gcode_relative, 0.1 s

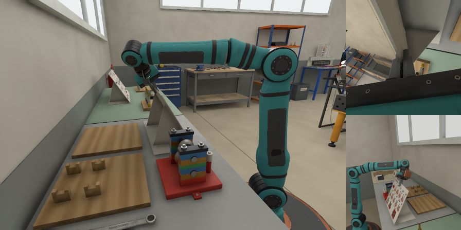R 531 -324 1098, -44 -43 -79, 87 1 -49, 3. Base. Camera 666 551 1282, -23 -91 -34, -97 25 -1

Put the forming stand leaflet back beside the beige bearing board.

G91 G1 X0.0 Y0.0 Z0.0 A0.0 B0.0 C0.0 S0.4
